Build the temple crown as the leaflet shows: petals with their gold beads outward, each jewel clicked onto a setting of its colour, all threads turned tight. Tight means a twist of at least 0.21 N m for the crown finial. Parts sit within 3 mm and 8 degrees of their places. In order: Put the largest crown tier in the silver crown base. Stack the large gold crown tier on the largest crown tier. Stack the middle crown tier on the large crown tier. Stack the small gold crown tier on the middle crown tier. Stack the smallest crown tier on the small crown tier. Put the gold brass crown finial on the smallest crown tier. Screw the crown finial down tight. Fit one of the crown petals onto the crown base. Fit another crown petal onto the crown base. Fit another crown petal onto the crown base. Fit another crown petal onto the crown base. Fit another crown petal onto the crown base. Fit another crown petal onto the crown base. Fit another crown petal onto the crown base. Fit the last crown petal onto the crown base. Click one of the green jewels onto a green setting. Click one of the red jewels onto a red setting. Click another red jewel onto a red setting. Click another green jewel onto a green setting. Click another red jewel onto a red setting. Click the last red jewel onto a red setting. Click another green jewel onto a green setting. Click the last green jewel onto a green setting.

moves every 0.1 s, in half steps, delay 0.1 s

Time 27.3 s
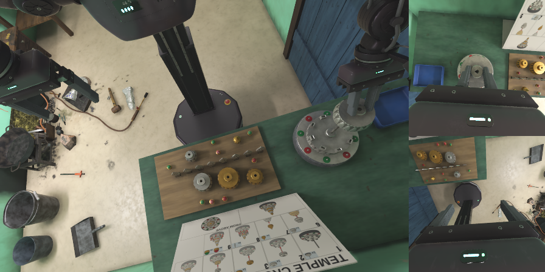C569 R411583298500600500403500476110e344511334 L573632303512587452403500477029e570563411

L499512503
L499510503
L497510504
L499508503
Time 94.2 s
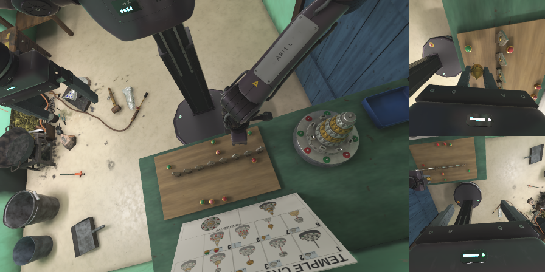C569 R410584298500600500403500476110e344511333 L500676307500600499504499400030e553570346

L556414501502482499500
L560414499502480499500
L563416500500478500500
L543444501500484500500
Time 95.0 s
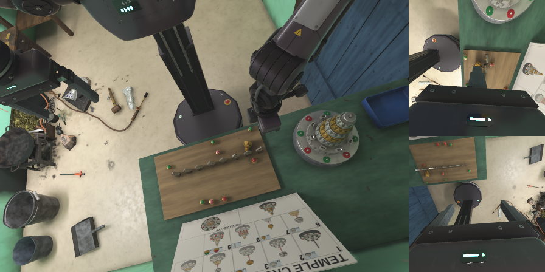C569 R410583298500600500403500476110e344511333 L516655307500600500522500402000e562559358

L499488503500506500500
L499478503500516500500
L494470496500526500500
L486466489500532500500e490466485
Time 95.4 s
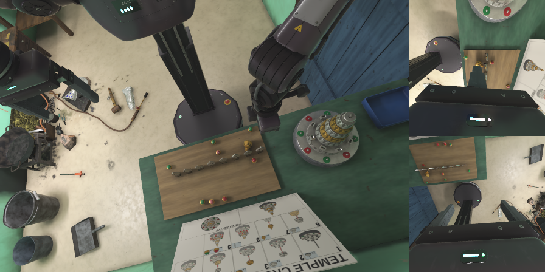C569 R410583298500600500403500476110e344511333 L516651306500600500511500401000e562558358

L478474484500536500500e479462472
L475486481500538500500
L476502483500538500500
L479512486500538500540
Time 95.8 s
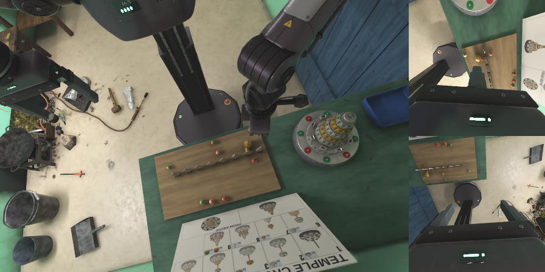C569 R410584298500600500403500476110e344511333 L511648302500600500483500402000e558552353

L484520490500538500540
L487524496500538500540
L490524498500538500540
L493524499498538501534
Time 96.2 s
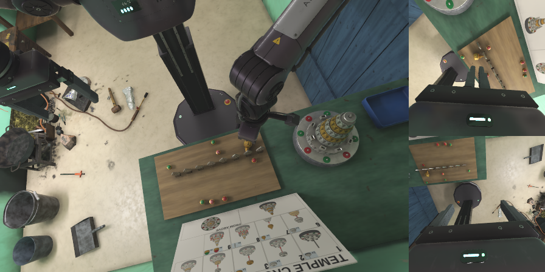C569 R410583298500600500403500476110e344511334 L508653300500600500455500411022e555554348

L494524501498538501500
L495522503500536500500
L496522502500536500500e488500486
L496524502500538500500
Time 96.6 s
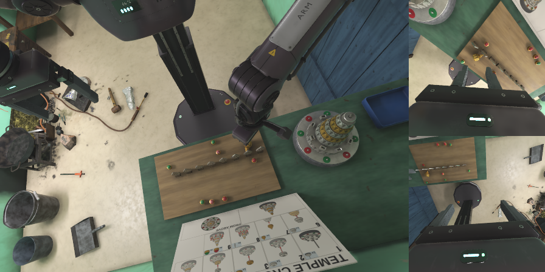C569 R410583298500600500403500476110e344511333 L507659300499600501432500427042e553555346

L496522502500538500500
L497522504500538500500
L498524505498538501500
L498524505498538501500
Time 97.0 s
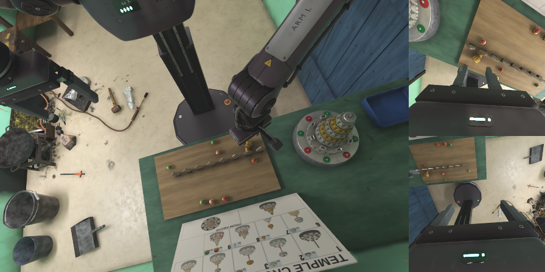C569 R410584298500600500403500476110e344511333 L506664300499600500413500450042e552556344

L498524505500536500500
L497526504500536500500
L497528504500538500500e494520492
L500530504499538498500e497526495
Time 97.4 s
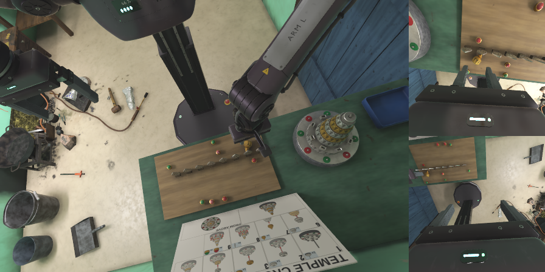C569 R410584298500600500403500476110e344511334 L506670301500600501403500477042e550559343

L501530506499538498500e494520492
Re504496496 L499532507500538500500e495522494
L500538509500536500500e496530497
L499538507498536501500e496526497
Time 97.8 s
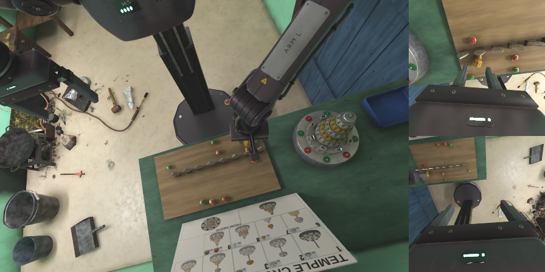C569 R410583298500600500403500476110e344511334 L506678302500600501400500506042e549564342

L500532504498530501500
L500526504500524500500e493518495
L500518504500514500500e498520501
L502514504500506500500e498520501
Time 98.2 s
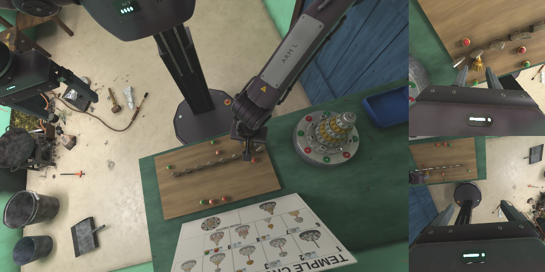C569 R410583298500600500403500476110e344511334 L506684302500600500403500524042e549568341

Le497514499
L498500501
hold
hold
hold
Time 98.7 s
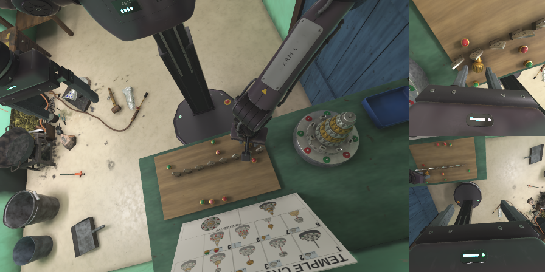C569 R410583298500600500403500476110e344511334 L506685302500600501403500525042e549570342

L498504501500504500500
L497510499500506500500
L497516499
L498518501
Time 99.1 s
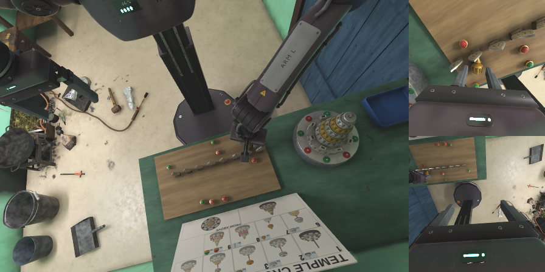C569 R410583298500600500403500476110e344511334 L505687302500600501404500527042e548571341

L499514503
L499510503
hold
hold
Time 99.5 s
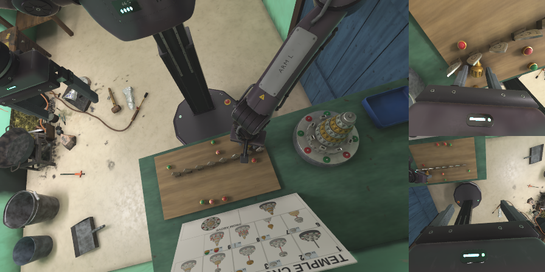C569 R410583298500600500403500476110e344511334 L505690302500600501404500527042e547573340

L501498502500500500460
L501498502500500500460
L501500502500500500460
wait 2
L498498501498500501470
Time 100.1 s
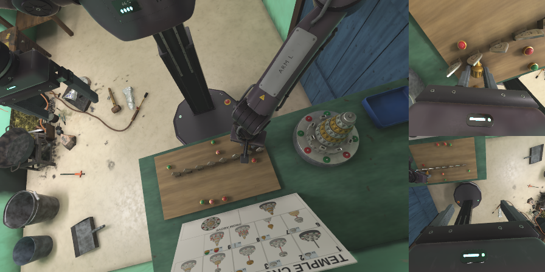C569 R410583298500600500403500476110e344511334 L505690302500600501404500527029e547573340

L498496501
L501486502
L501476502498502501500
L499478503492508502500
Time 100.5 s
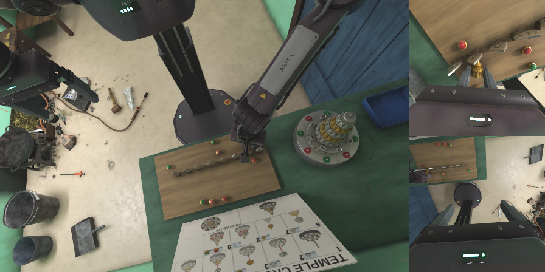C569 R410583298500600500403500476110e344511334 L505688302500600500404500528029e548571341

L498484501484512504500
L497488504478518509500
L494488505474522511500
L492490506474522511500e540504552
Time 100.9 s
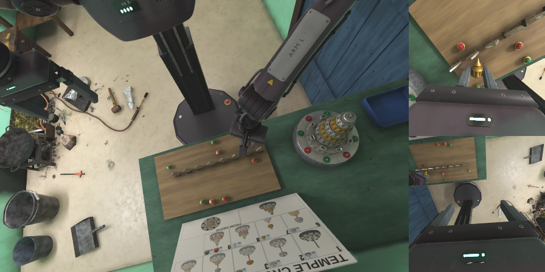C569 R410583298500600500403500476110e344511334 L504685302493599485408500540029e555569349

L492492506473522514500e541514562
L490496507474522515500e536516562
L489496505474522515500e531516561
L489496505477522516500e526520561
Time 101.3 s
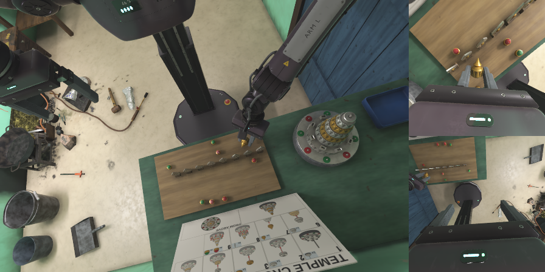C569 R410583298500600500403500476110e344511334 L502684303480593469416500555029e563572362

L492496506478522518500
L492498506476522519500
L490498507477522521500
L489498505479522520500e506520535
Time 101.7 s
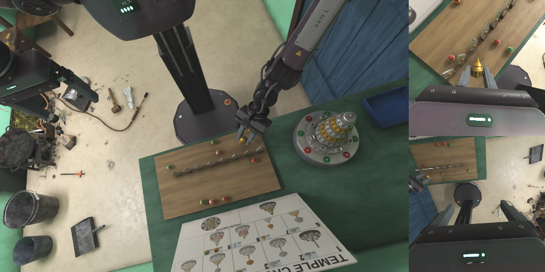C569 R410583298500600500403500476110e344511333 L500683304461582459427500568029e567575373

L489498505479522520500
L490500507480522522500
L490500507480522523500
L490502507483522524500
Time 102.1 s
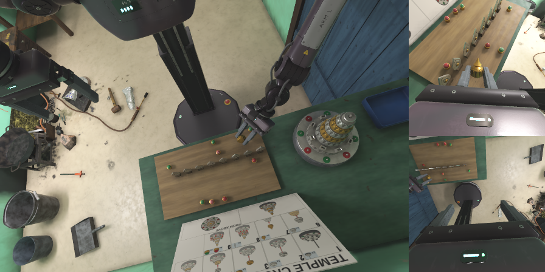C569 R411583298500600500403500476110e344511333 L499684305441568455439500579029e567579377

L488502508485522523500
L490504507485522523500
L492506506486522525500
L494508505488518522500
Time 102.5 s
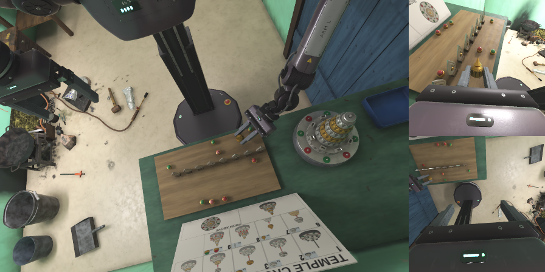C569 R411583298500600500403500476110e344511333 L497685306423550460454500589029e565584375

L496508504492512515500
L497506504496508509500
L499506503
L498504501
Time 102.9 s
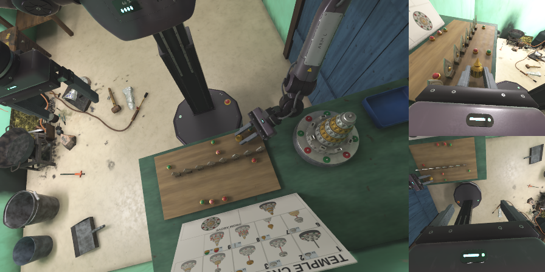C569 R411583298500600500403500476110e344511333 L497687307417542464460500592029e563588373

hold
hold
hold
L499506503500500500508
L499514503
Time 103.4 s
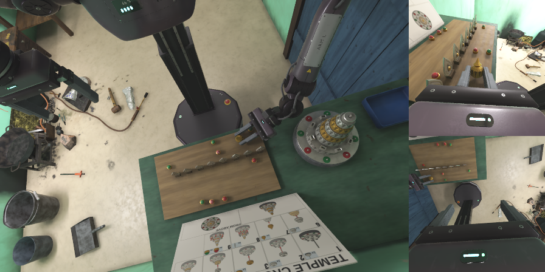C569 R410583298500600500403500476110e344511333 L496687306417543464460500592029e562589372

L499512503
L500504504
L502504504
L503506505
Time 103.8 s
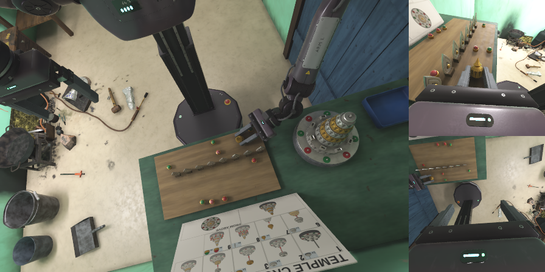C569 R410583298500600500403500476110e344511333 L496689307417542463460500592029e562590372

L504506504
hold
L501504502
hold
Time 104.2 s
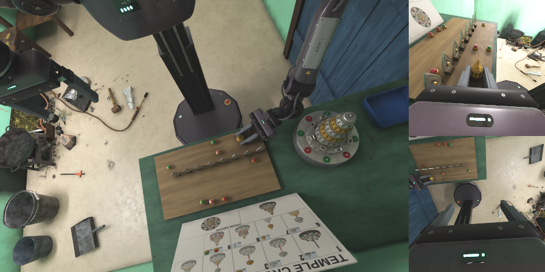C569 R410583298500600500403500476110e344511333 L497690307417542464460500592029e562591372

L501502502
hold
L501502502499500498511
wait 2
L501502502502498499500
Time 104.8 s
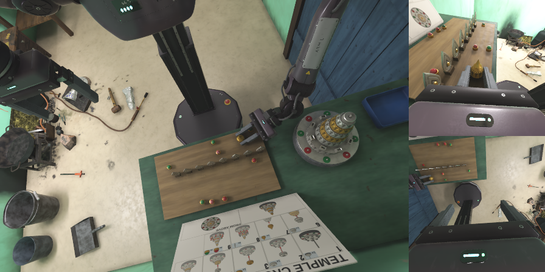C569 R410583298500600500403500476110e344511333 L497690307417542463460501592035e562591372

hold
hold
hold
hold
L513488509
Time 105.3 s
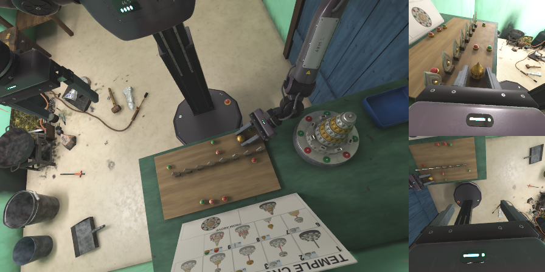C569 R410583298500600500403500476110e344511333 L497690307417542463459500591040e562591372

L528474515
L529468512499498498500
L521474514502496495500
L516478510504490491500
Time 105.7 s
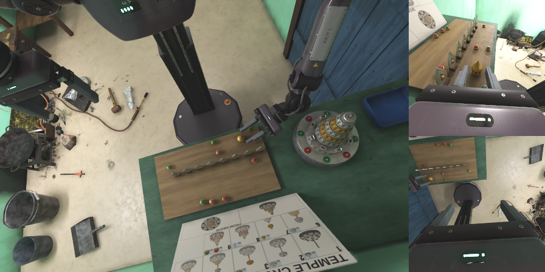C569 R411583298500600500403500476110e344511333 L503684310419544462458500591040e565585377

L512482505508484485500
L509484504511478481500
L506480504513476478500
L504480504514476479500
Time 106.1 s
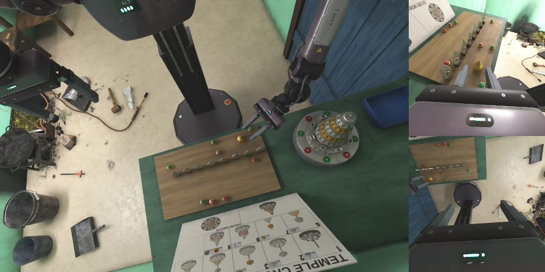C569 R411583298500600500403500476110e344511333 L506681310432557454444500583040e569577384

L503482501514474479505
L500484500517474480500
L498484501519474479500
L496486500520474481500
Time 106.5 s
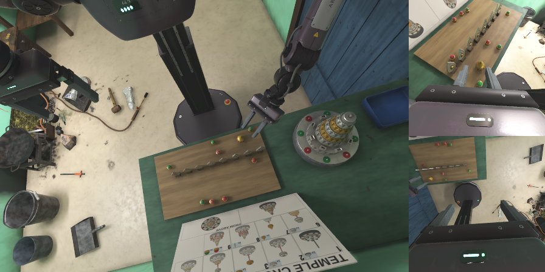C569 R411583298500600500403500476110e344511333 L506677311451572451429500570045e570573389

L495486498519476484500
L492488497519476484500
L490490498520474483500e498494461
L490490498521474485500e494494449
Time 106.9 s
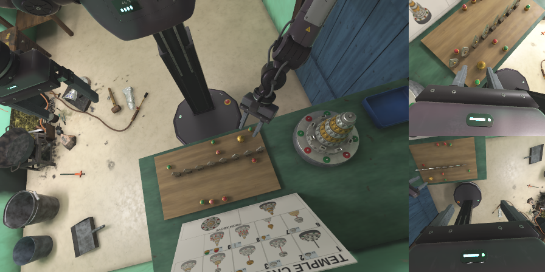C569 R411583298500600500403500476110e344511333 L505675310470584455417500556045e570572384

L490490498522474486500
L487492497523474488500
L487496497523474488500
L487498496524474490500
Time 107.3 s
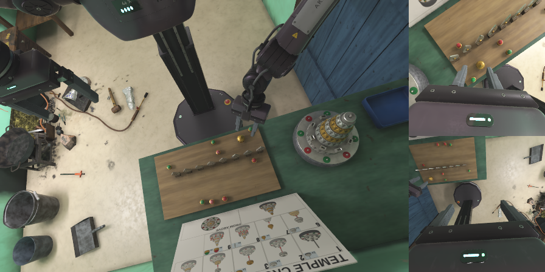C569 R410583298500600500403500476110e344511333 L503673309486593466408500538045e567572371

L487500496525474492500
L486506498526474494500
L487510500526474494500
L488516499526474494500
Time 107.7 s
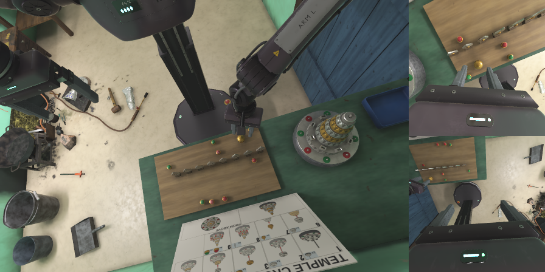C569 R410583298500600500403500476110e344511334 L500675308496598483402500519045e559573356

L491518500525476496500
L495516503521480498500
L499514503514486497500
L499512503508492498500
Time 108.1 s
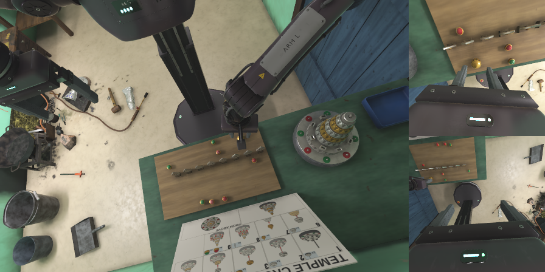C569 R410584298500600500403500476110e344511334 L499679308500600498400500504045e553576347

L500510504504496500500
hold
hold
hold
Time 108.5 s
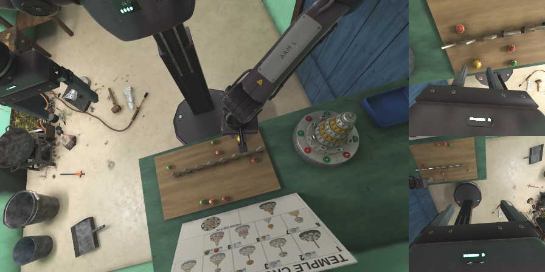C569 R410583298500600500403500476110e344511334 L499680308500600500400500502045e552577347

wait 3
L501514502
L504528503
L504536503
L501538502
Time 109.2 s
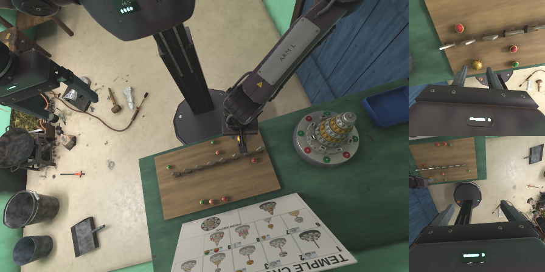C569 R410583298500600500403500476110e344511334 L499684308500600500400500502045e551579346

L499532503
L499522503
L501510502
hold
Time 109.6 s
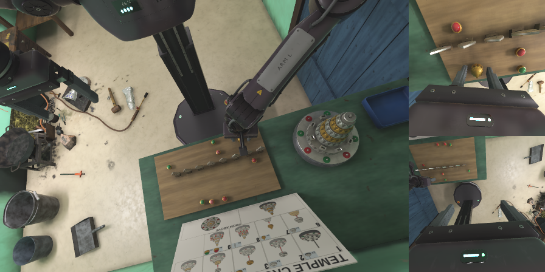C569 R410584298500600500403500476110e344511334 L499691308500600500400500502045e550582346

hold
L498498501500500500460
L498500501500500500460
L499500503500500500460
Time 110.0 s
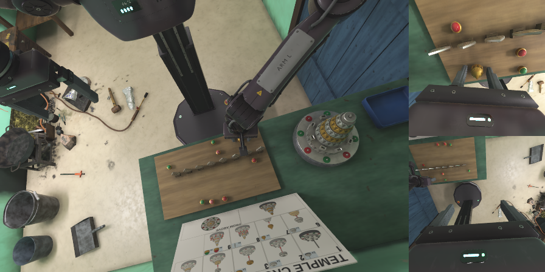C569 R410583298500600500403500476110e344511334 L499691308500600500400500502045e549582346

hold
L501498502500500500460
hold
L501494502498498501500
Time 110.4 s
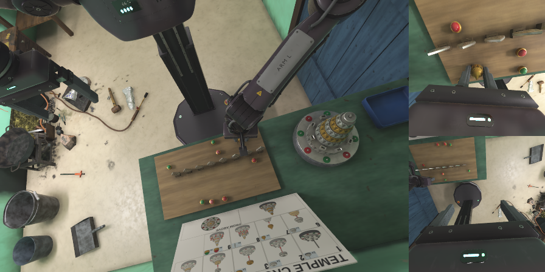C569 R410583298500600500403500476110e344511334 L499691308500600500400500502028e549582346

L501476502498496501500e504484498
L505452502500490500500
L518428500500482500500
L531412500500474500500
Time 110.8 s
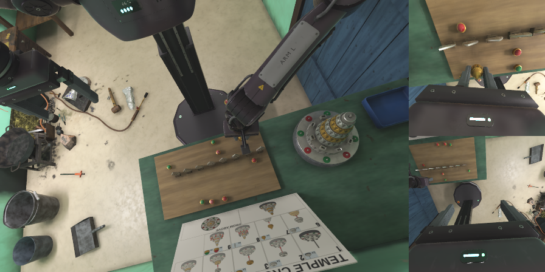C569 R410584298500600500403500476110e344511334 L501681308500600500400500494028e553577348

L543408501502468499500
L548412502502466499500
L547420501500464500500e524460530
L547426499500464500500e519450524
